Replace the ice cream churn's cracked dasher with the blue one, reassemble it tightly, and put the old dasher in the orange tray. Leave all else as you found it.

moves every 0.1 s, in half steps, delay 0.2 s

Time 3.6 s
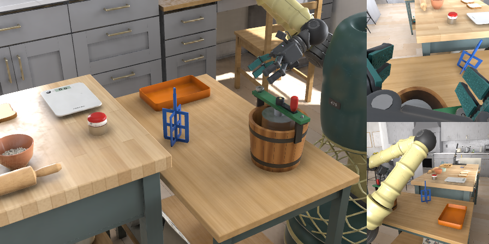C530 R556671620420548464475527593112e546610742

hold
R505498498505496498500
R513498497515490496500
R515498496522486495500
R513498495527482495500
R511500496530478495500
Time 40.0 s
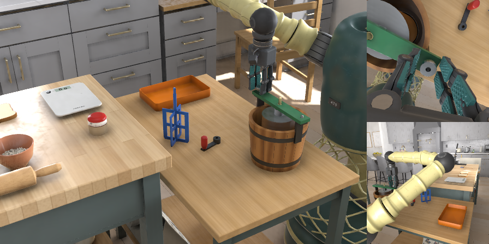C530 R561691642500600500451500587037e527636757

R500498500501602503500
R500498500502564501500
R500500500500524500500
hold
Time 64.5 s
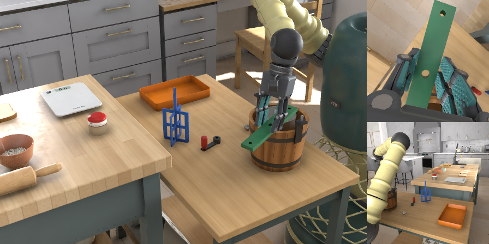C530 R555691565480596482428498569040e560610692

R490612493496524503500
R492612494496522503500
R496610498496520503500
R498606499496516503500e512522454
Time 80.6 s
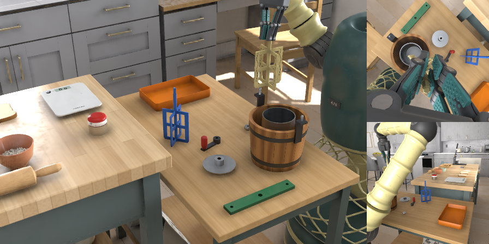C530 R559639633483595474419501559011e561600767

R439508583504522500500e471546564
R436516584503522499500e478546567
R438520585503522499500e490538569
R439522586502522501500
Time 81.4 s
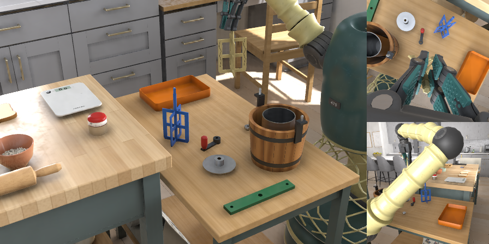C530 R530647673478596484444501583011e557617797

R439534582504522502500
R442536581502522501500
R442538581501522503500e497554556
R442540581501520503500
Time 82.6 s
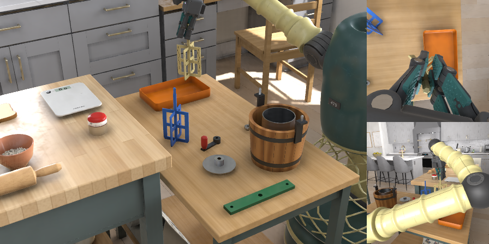C530 R491675725469595496489500599011e556655830

R459562556501512503500
R471556539
R488542521500504500500
R497522505
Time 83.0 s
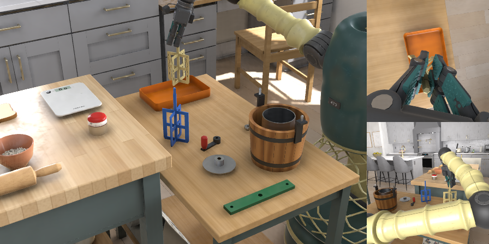C530 R483687735468595498495500600011e557667837

hold
hold
hold
R495512506
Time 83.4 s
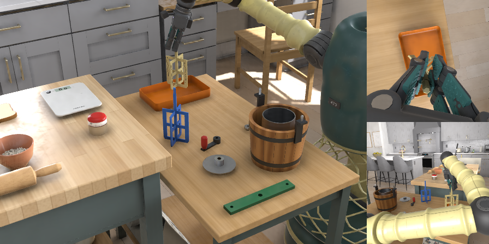C530 R483690736468595499497500600011e557669838

R492524512
R495532511
R499536506
R501538503
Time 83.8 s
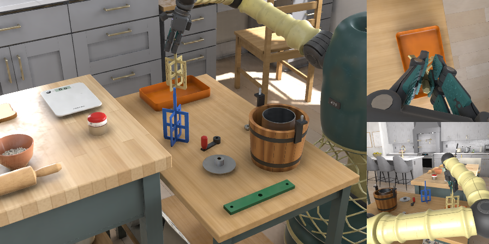C530 R481695738468595499497500600011e558672839

R500536500
R501528498
R503520499499500502539
R503510499
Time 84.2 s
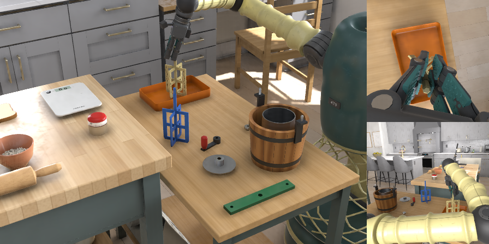C530 R481703739468595499497500600011e558676840

hold
hold
hold
hold
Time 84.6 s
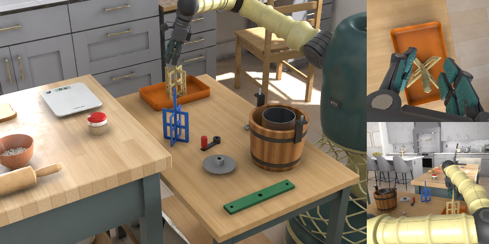C530 R481704739468595498497500600050e558677841

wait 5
R501498498
hold
hold
hold
R501476498
R501452498
R503428499
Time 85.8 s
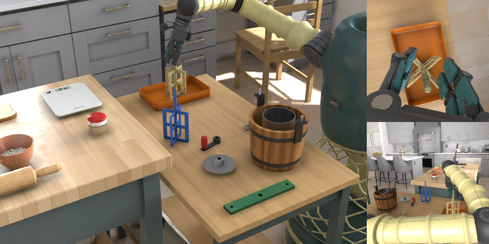C530 R481702739468595498497501600050e558676841

R502418496
R502420479503496499500
R503430454503494499500
R504444424500490500500
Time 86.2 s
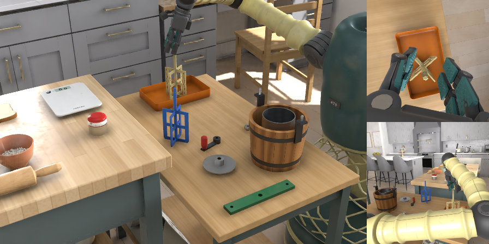C530 R482686737468595498496500600050e557667837

R506460402500484500500
R504474393500480500500
R504484388497480501500e469446433
R506490389497480501500e469454433
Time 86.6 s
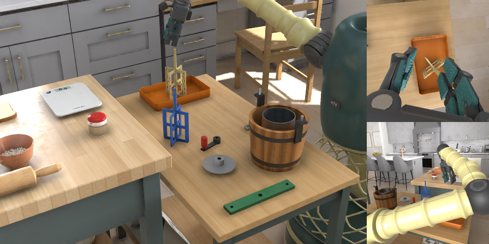C530 R483676717469595496485499599050e552650824

R506496389499480502500e469456431
R505498386499480502500
R507502387497480501500
R507506387497480501500
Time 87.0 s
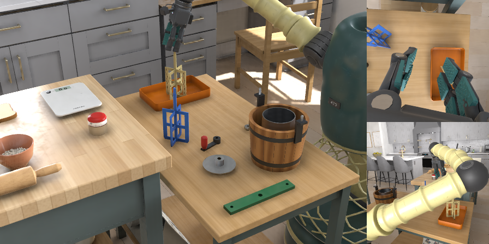C530 R484675693469595491471499596050e546640808

R506510389496482503500
R504514388498480504500
R505516391498480504500
R506522394496482503500
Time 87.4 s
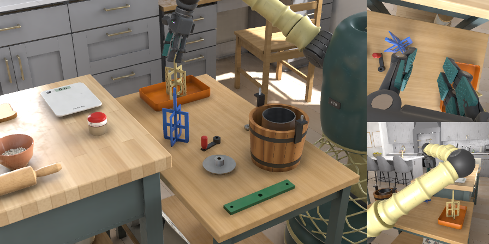C530 R485676672470594486459500591050e540633790

R504526402497486501500
R504530428499490502500
R502530456
R502518483497498501500
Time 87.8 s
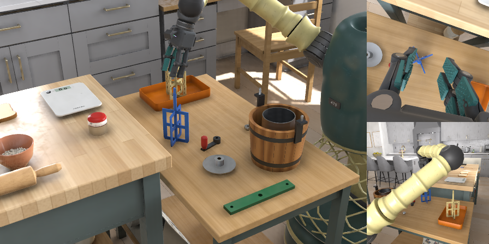C530 R486681649470594483448499585050e535630774

R500506496
hold
hold
R493518505e492516507
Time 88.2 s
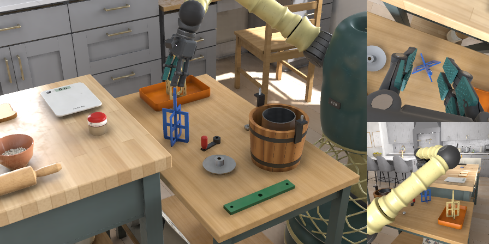C530 R486684646470594481447500585050e534631772

R488536512
R486550511
R492554507
R496556503
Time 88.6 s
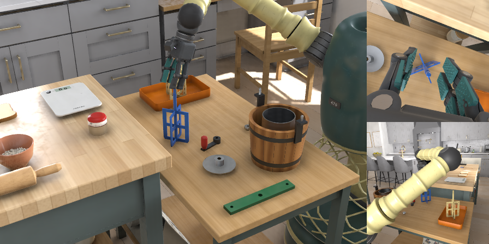C530 R484690647470594481447500585050e532634774

R500554500
R500542500
R502526501
R503512499
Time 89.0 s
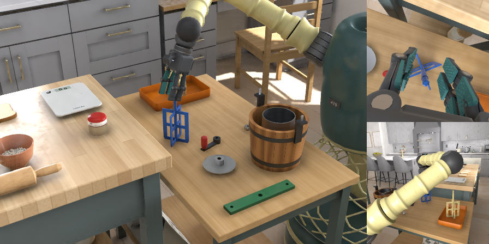C530 R483703648470594481447500585050e530638774

R501504498
hold
hold
R500498500500500500460
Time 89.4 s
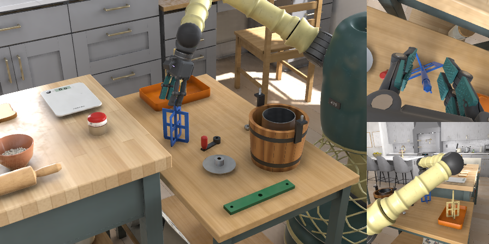C530 R483704648470594481447500585050e530638774

R501500498500500500460
R503500499500500500460
R502500501500500500474
R500498500
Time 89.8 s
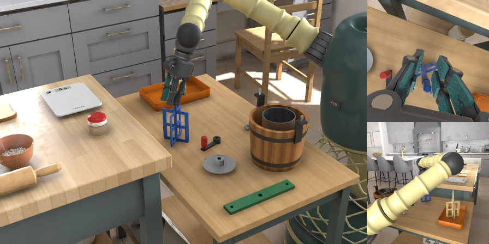C530 R483704648470594481447500585011e530638774

hold
hold
hold
R503478499
R505456498
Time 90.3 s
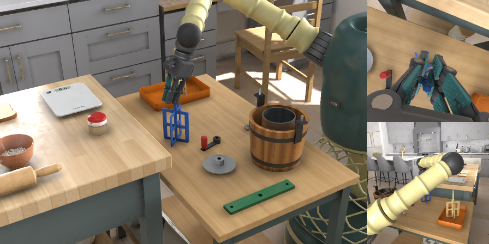C530 R483704648470594481447500585011e530638774

R517430493
R530416484502502501500
R546414471500504500500
R554420460500504500500
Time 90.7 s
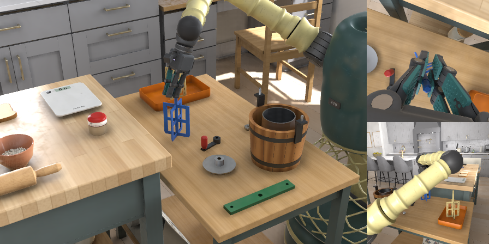C530 R487691646470594481447500585011e533633773

R558428451500504500500
R561434441500504500500e518458446
R562442437502506501500e518460442
R564446434500506500500
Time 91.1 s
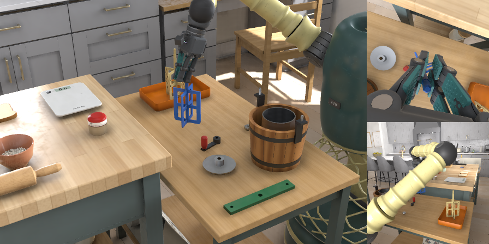C530 R497676638469594482450500586011e537623764

R569448438500504500500
R573452443500504500500
R579454450500504500500
R587458460500504500500
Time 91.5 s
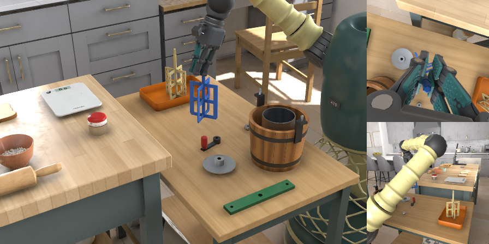C530 R514663622469594484454500589011e543614751

R593460475500504500500
R597464485500504500500
R599470498498504499500
R602474506500504500500
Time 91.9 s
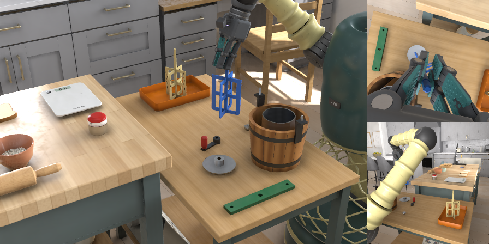C530 R532656616468593485456499590011e551605745

R602480510500506500500
R602488506
R598500500501504498500e529478490
R587514496
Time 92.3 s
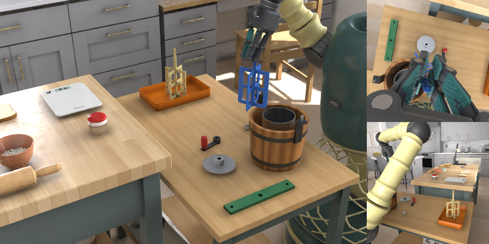C530 R557651618467593485460500591011e561597745

R557526493
R532532494
R511520496
hold
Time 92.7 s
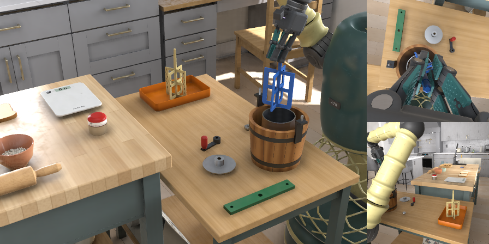C530 R571655616467593486461500592011e565595742

hold
R500500500
hold
hold
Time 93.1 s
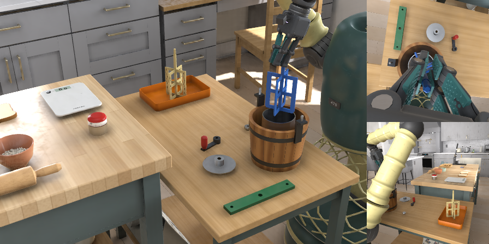C530 R571656616467594486461500592011e564595742

hold
R500500500
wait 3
R500514500
R500530500
R500532500
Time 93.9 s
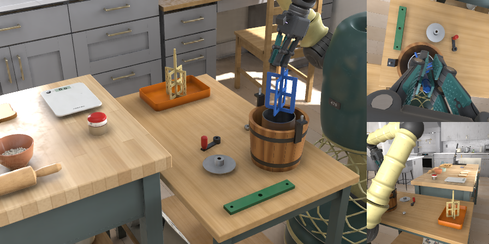C530 R571658617467594486461500592011e564595741

R500530500
R502536501
R500548500
R500568500
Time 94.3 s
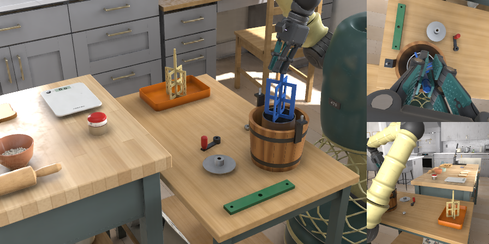C530 R571665617467593486461500592011e562596740

R500586500
R502594501
R502592501
R502580501
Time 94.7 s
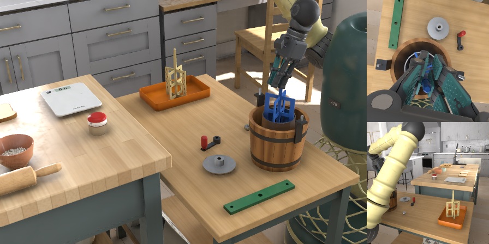C530 R571681616467593486461500592011e559599737

R502566501e483516476
R502546501
R500530500
R502514501
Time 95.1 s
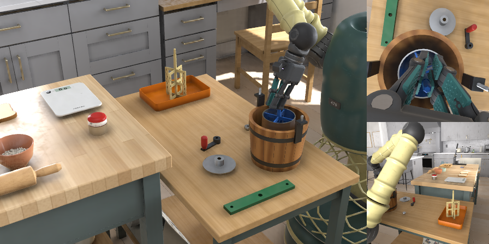C530 R571698616467593486461500592011e556601731

hold
hold
R501500498500500500539
hold
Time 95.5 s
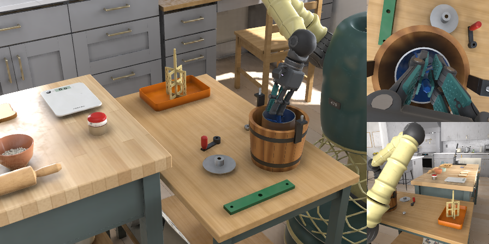C530 R571700617467594486461500592011e556602731

R500500500
hold
hold
hold
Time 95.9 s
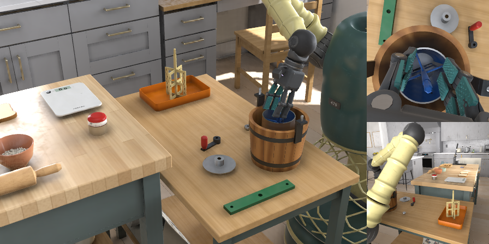C530 R571700617467594486461500592050e556602731

R501480498
R500460500
R500438500
R500428500
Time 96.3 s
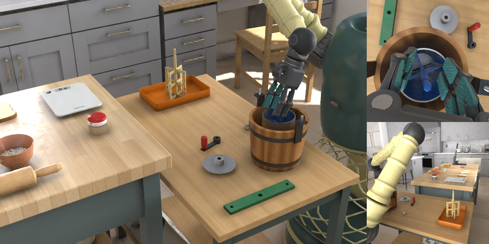C530 R571694617467594486461500592050e557601732

R493428496
R485442495500498500500
R463472488501492498500
R443502485503486499500
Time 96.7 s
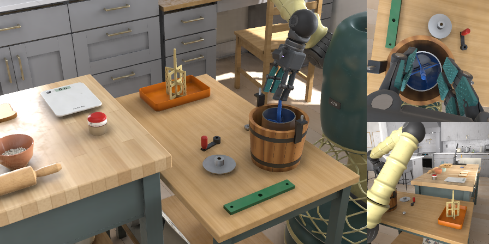C530 R569681616468594486460500592050e559599737

R426530483503482499500
R422548481501478498500
R424558482501476498500
R425564481501476498500
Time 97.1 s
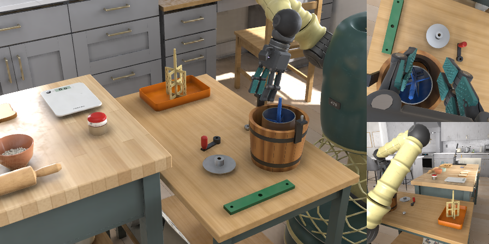C530 R554686612471594483448499586050e549607738

R427568481500476500500e443562498
R430572483498476499500
R432574484498476499500
R436574484500478500500
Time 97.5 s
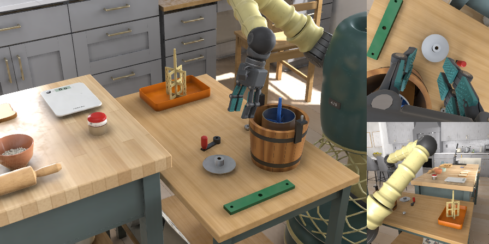C530 R538700608476595479434500575050e537620737

R445574484499478502500
R453572488497480501500
R466560492498488499500
R482542496
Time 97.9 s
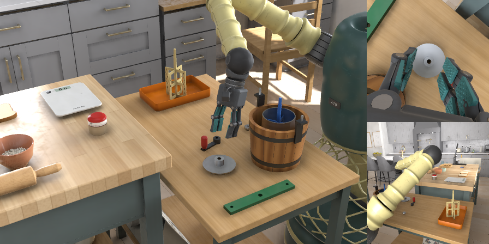C530 R524718605480595475422500562050e529633735

R495520497499498502500
hold
R500500500
hold
